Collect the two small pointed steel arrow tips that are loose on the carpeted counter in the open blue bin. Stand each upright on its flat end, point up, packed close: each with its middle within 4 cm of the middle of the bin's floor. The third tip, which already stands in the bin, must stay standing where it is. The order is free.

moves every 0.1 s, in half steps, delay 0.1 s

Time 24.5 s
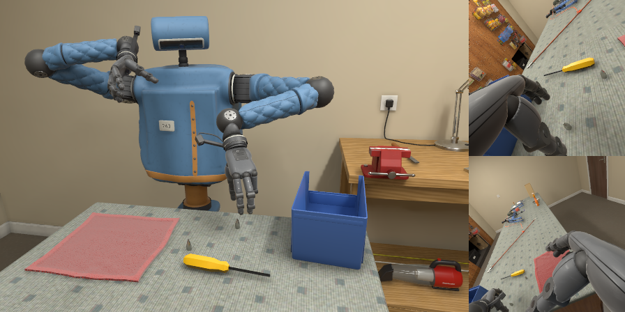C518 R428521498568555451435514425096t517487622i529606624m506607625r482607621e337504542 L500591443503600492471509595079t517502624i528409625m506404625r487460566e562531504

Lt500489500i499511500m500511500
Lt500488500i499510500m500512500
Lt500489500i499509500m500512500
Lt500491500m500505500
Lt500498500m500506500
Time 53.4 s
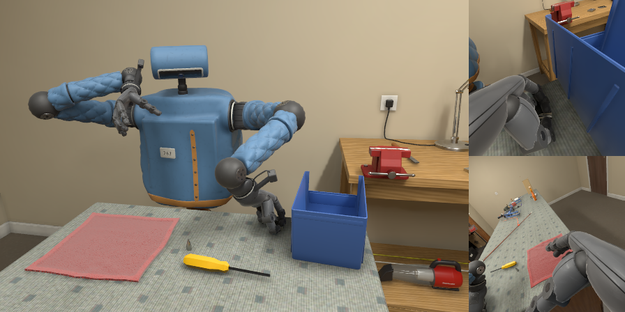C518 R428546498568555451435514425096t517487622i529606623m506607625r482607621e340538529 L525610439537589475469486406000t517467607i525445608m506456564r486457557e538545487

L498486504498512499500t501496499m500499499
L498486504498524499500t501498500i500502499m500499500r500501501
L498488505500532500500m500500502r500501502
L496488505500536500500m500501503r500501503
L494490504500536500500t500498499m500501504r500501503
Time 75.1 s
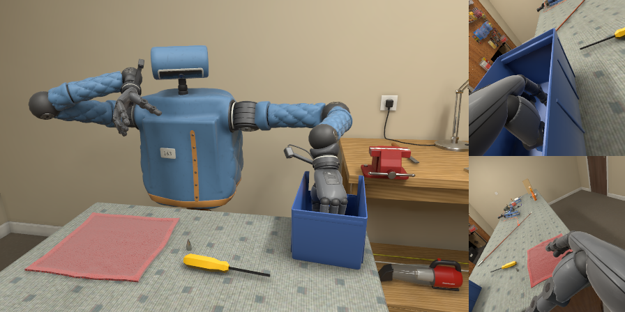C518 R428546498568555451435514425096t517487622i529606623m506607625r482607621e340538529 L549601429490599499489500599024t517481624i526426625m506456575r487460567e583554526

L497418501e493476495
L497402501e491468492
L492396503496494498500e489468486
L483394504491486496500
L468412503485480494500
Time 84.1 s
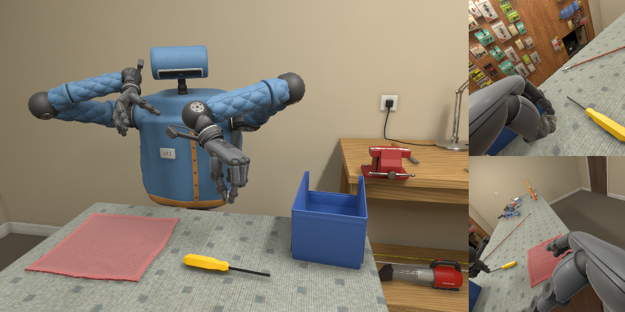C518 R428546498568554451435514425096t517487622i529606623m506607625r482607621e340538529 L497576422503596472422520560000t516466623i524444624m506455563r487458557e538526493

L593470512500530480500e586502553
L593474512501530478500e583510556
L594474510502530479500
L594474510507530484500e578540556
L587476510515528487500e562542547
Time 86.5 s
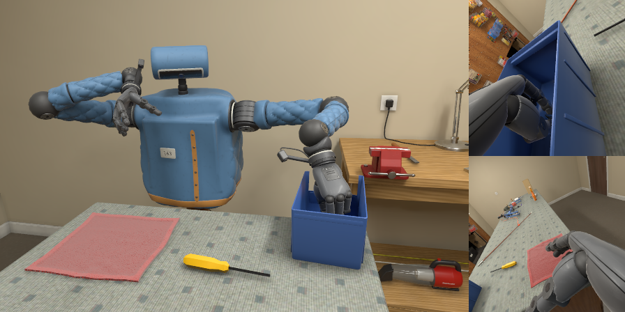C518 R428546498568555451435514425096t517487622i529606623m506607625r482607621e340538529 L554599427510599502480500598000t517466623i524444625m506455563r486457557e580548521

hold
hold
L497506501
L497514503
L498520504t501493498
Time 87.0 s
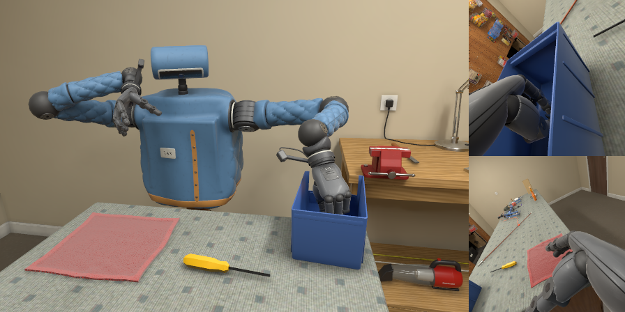C518 R428546498568555451435514425096t517487622i529606623m506607625r482607621e340538529 L554599427510599502480500598000t517466623i524444625m506455563r486457557e580548521

L498520504
L498514504
L498508504
hold
hold
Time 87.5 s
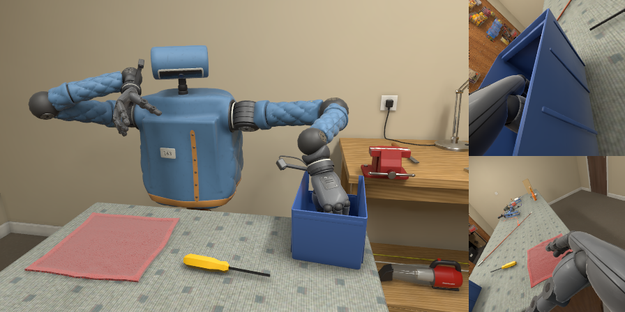C518 R428546498568555451435514425096t517487622i529606623m506607625r482607621e340538529 L553604427510599502480500598000t516466623i524444625m506455563r486457557e580550521

Lt502495499i499505499
Lt501498500i500502500
L499496502t500501500i500499500
Lt500501500i500498500
Lt500502500i500498500
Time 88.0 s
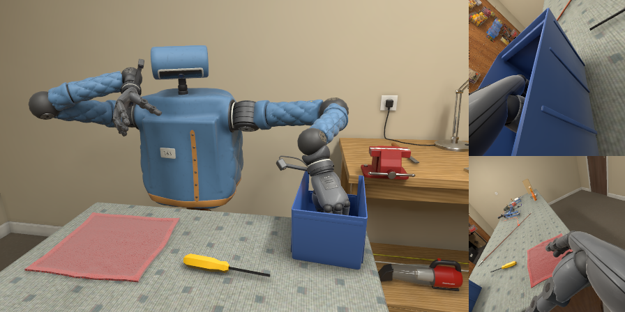C518 R428546498568555451435514425096t517487622i529606623m506607625r482607621e340538529 L553604427510599502480500598002t516467623i524443625m506455563r486457557e580550521

Lt500502500i500497500
Lt501506500i501492500m500500502r500501501
Lt501511500i502484500m500501506r500501505
Lt501512500i502481499m500502507r500503507
Lt500508500i502483499m500501507r500502507
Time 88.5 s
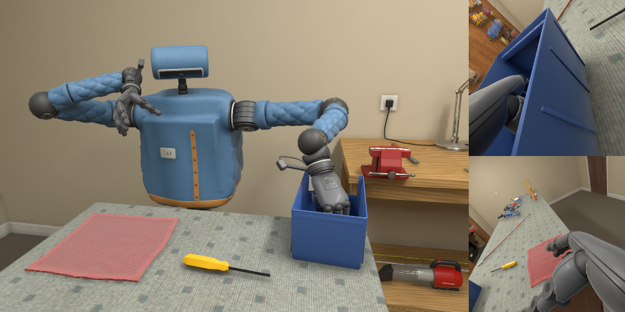C518 R428546498568555451435514425096t517487622i529606623m506607625r482607621e340538529 L553604427510599502480500598015t517475623i525432625m506456567r487458560e580550521

Li501491499m500500506r500501505
Li500501501r500500503
Li499505501
Lm500500501r500500501
Li500504500
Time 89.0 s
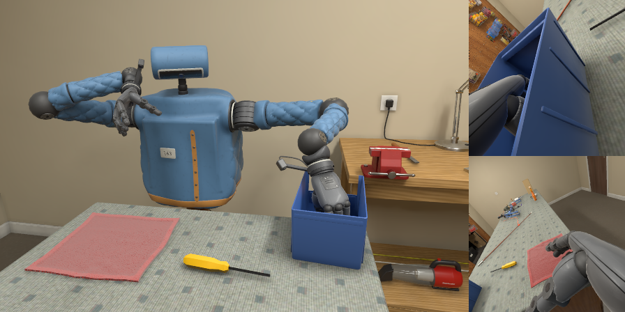C518 R428546498568555451435514425096t517487622i529606623m506607625r482607621e340538529 L553604427510599502480500598025t517481623i526424625m506456574r487460566e580550521

L498494504
L498492504i500502500
L499484502
L499476502i500500501
L497460503i500499500
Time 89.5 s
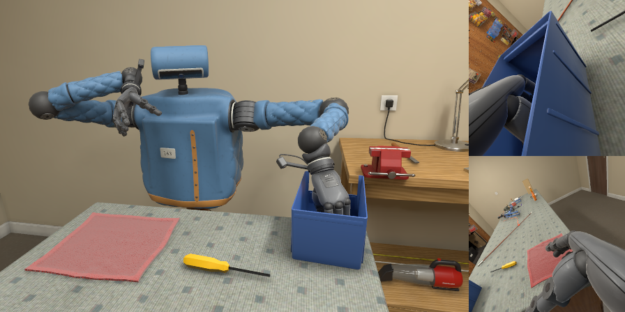C518 R428546498568555451435514425096t517487622i529606623m506607625r482607621e340538529 L554602427510599502480500598023t517481623i526427625m506456575r487460566e580550521

L498442505
L496420509
L494406515
L491400525491500500500
L489404535482500501500
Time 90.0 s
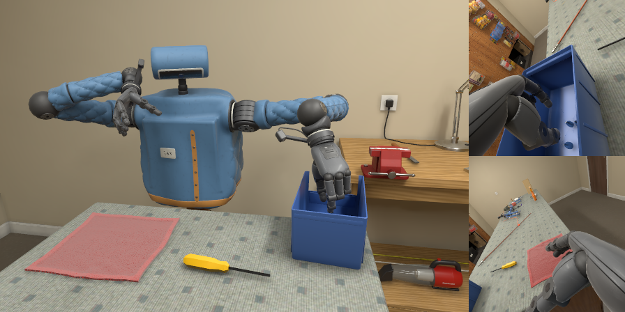C518 R428546498568555451435514425096t517487622i529606623m506607625r482607621e340538529 L553583429510599501480501598023t517481623i526426625m506456575r487460566e580546522

L488416543474500500500
L486428546468500499500
L484440547468498499500
L484450546474498500500
L486462537482500501500
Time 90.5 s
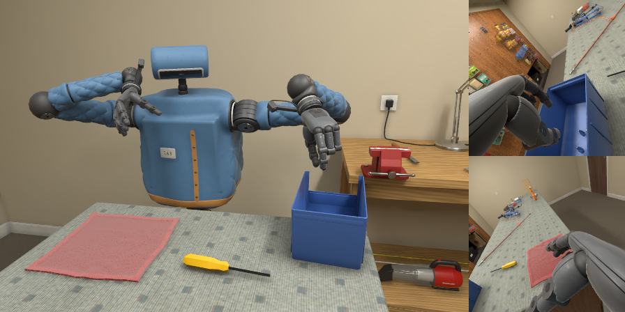C518 R428546498568555451435514425096t517487622i529606623m506607625r482607621e340538529 L549563440511596474479527594023t517481623i526426625m506456575r487460566e585551532

L491474526489500500500
L495486515494500499500
L497494507
hold
hold
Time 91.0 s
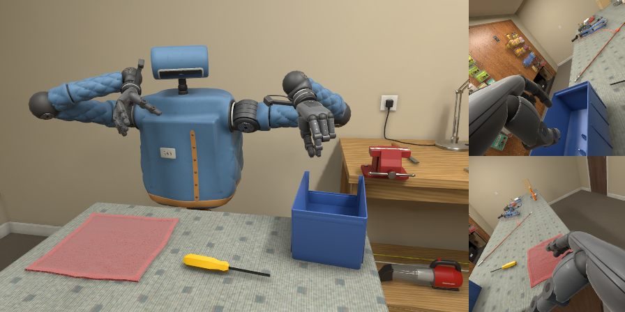C518 R428546498568555451435514425096t517487622i529606623m506607625r482607621e340538529 L548559444510594467479535591023t517481623i526426625m506456575r487460566e587554536

hold
hold
hold
hold
hold
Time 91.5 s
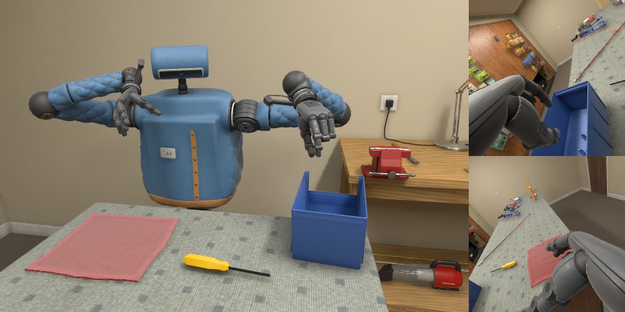C518 R428546498568555451435514425096t517487622i529606623m506607625r482607621e340538529 L548559444510594467479535592023t517481623i526426625m506456575r487460566e587554536

hold
hold
hold
hold
hold
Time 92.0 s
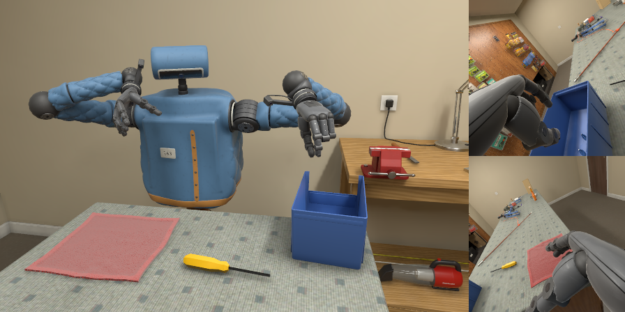C518 R428546498568555451435514425096t517487622i529606623m506607625r482607621e340538529 L548559444510594467479535592023t517481623i526426625m506456575r487460566e587554536

done
